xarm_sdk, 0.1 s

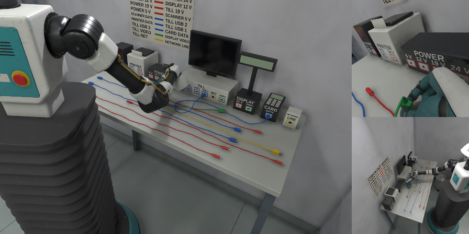R 522 -315 28, 8 81 -58, 100 -10 0, 0, tips 16 37 124, 16 58 125, 7 45 62, -10 43 56, -22 42 51. Base. Camera -674 -466 695, 81 1 -59, 3 -100 3
arm.set_servo_cartesian([522.0, -314.5, 28.4, -179.8, -54.5, 84.2])
arm.set_gripper_position(0)
arm.move_thumb(16.3, 37.4, 124.1)
arm.move_index(15.7, 58.3, 125.1)
arm.move_middle(6.7, 44.9, 62.4)
arm.move_ring(-10.3, 43.1, 56.0)
arm.move_little(-21.9, 41.9, 51.2)
base.move(0.0, 0.0, 0.0)

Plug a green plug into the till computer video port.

arm.set_servo_cartesian([522.2, -313.8, 28.1, -180.0, -53.7, 86.9])
arm.move_thumb(17.3, 43.9, 122.1)
arm.move_index(17.0, 51.8, 123.1)
arm.move_middle(6.6, 45.0, 62.3)
arm.move_ring(-10.6, 42.7, 55.6)
arm.move_little(-21.2, 41.0, 51.8)
base.move(0.1, 0.0, 0.0)
